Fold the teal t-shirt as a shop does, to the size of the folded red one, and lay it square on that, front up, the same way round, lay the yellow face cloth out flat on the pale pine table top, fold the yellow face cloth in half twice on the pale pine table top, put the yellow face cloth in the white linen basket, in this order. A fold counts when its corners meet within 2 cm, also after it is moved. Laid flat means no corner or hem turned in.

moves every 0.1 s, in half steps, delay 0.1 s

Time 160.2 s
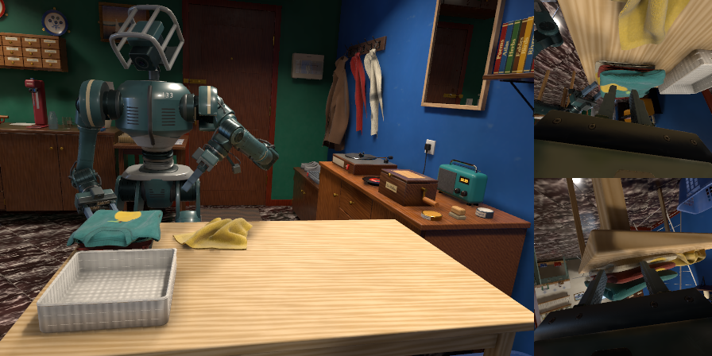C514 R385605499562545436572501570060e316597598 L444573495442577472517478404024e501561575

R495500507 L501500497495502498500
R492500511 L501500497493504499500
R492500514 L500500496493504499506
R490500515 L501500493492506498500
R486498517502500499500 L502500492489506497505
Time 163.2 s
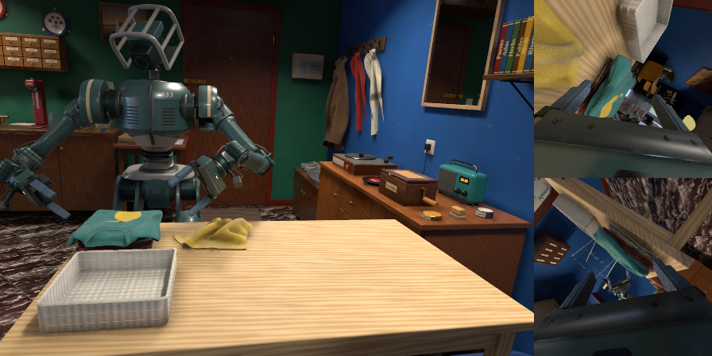C514 R359589483588535467492578563101e281575569 L445576477436553445465415459107e497568579

R515494462468482504504 L497506486485510506500
R518494458470482503500 L497510486488510511500
R520494457470484503500 L495514487490510515500
R519496460471486502500 L493514488490508515500
R519498464476486502504 L491514489491506512500
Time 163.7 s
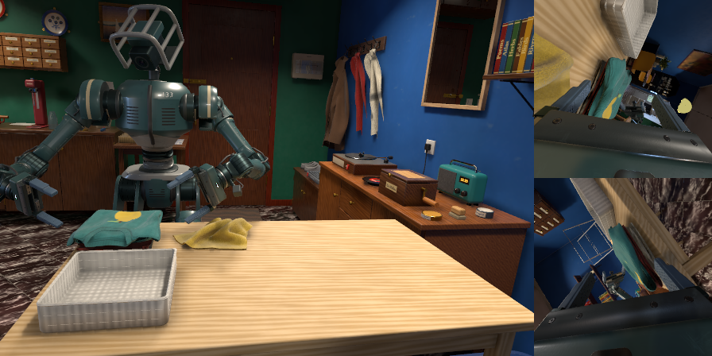C514 R365587471592528473481593532105e293578556 L444579473426539445470408476107e492573577

R518498467479488503500 L492516490492506511500
R517498470480490502500 L493514492492506511500
R516498475482490501500 L494510494493506508500
R513498479485492502500 L496508493494504506500
R511500483489494501500 L496506493496502505500
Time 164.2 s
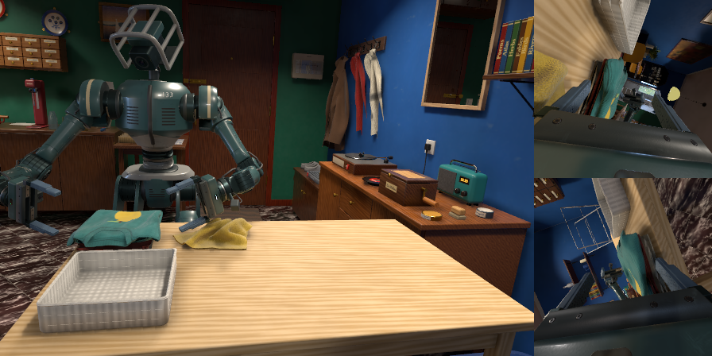C514 R369587463595525479478597512109e301577547 L442583471420528447477404484107e486576575

R508500486492496502500 L495506496497502504500
R507500492494498501500 L497504499499502503500
R504500495 L499502498
hold
R499500498500500500500 L500500500498500501500
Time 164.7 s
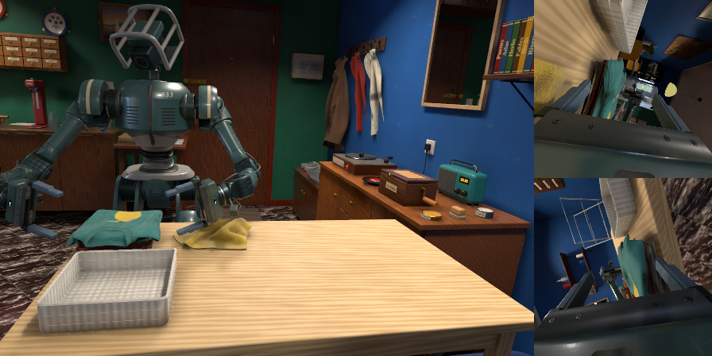C514 R371587460595524480476597505109e304576544 L442584470418525448480403486107e485576574

hold
L500502500500500500500
hold
R503500501 L499500498
R504502500 L498500497
R506504499 L495502496
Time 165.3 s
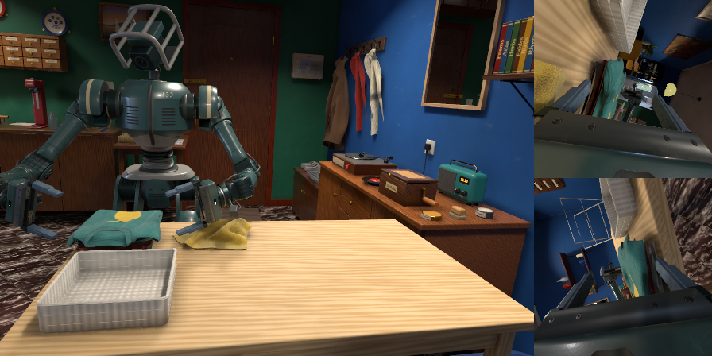C514 R372587460595524480477597505109e304576544 L441584470418524448480403487107e484576574

R508504498 L492504493
R512506498 L490504490
R514508497 L487504489
R516510496500498500500 L484504488
R520508496 L483504486
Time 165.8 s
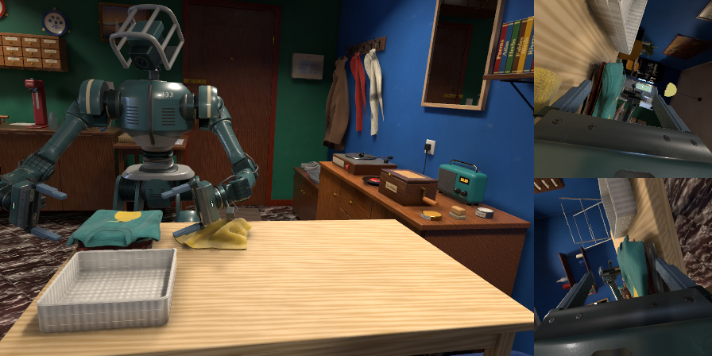C514 R374588460595524480477597505109e306576543 L439585468418524448480403487107e483576572

R524506498 L483502486
R524506498 L482502487
R526502497 L482502487
R528500496 L481500490
R527500499 L482500492
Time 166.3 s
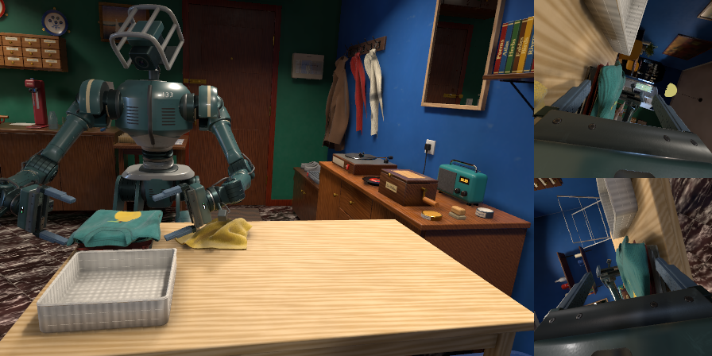C514 R381590459595524481477597505109e311576541 L434586464418524448480403487107e479576568

R524500498 L484500493
R520498498 L487500493
R515498498 L490498494
R512490500 L493492495
R509482500 L494486497
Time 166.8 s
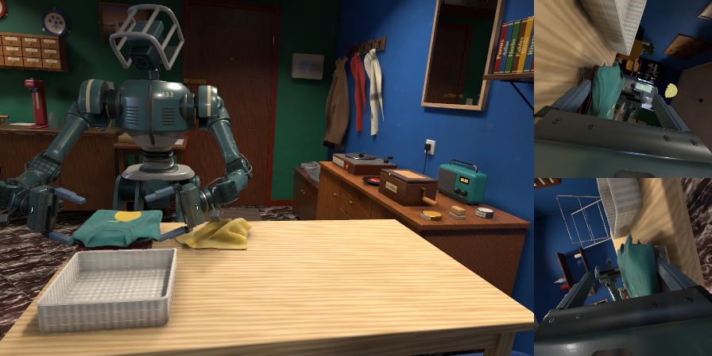C514 R387590458595524481477597505109e313576540 L430585462418524448480403487107e477575566

R506474499 L495480498
R504472500 L496478497
R506478499 L496484497
R508486498 L495490498
R511494499 L494496497
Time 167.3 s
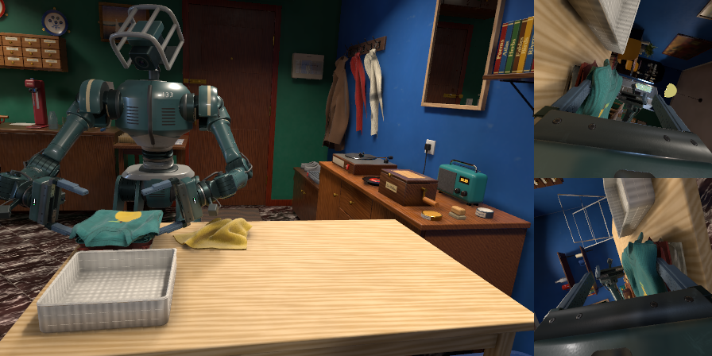C514 R389583458595524481476597505109e313575539 L429581461418524448480403487107e478574565

R512498500 L491498496
R513500499 L489500497
R513500499 L489500497
R516500500 L491500496
R518500499 L488500495
